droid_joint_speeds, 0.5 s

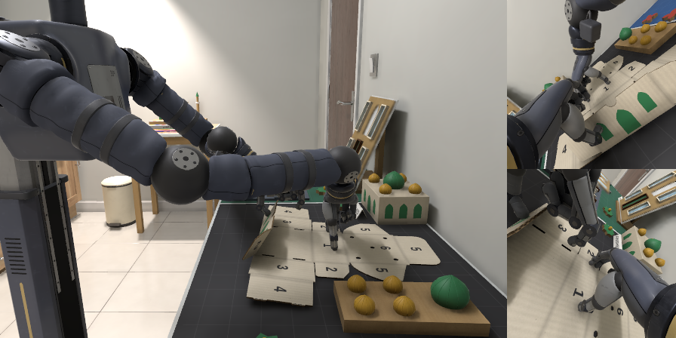R joints 57 6 -55 49 78 -67 -60, 617 18 17, 2 1 -100, 9 100 2, 81, tips 10 -5 123, 23 90 126, 6 92 124, -10 41 65, -21 39 59. L joints 40 28 -68 117 0 -81 66, 503 31 68, 27 -4 -96, -95 14 -27, 42, tips 15 -7 116, 15 -84 116, 6 -43 74, -10 -40 66, -21 -39 60. Torso joints 677. Base. Camera 532 -797 378, -12 96 -24, 99 11 -2

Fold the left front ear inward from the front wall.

[0.00, 0.01, 0.00, 0.02, 0.00, 0.00, 0.01, 0.19, 0.000, 0.000, 0.000, 0.000, 0.000, 0.000, 0.000, 0.000, 0.000, 0.000, 0.000, 0.000, 0.000, 0.000, 0.000, -0.16, 0.23, -0.10, 0.27, -0.33, 0.22, 0.16, 0.61, 0.000, -0.002, -0.001, 0.000, 0.000, 0.000, 0.000, 0.000, 0.000, 0.000, 0.000, 0.000, 0.000, 0.000, 0.000, -0.001, 0.000, 0.000, 0.000]
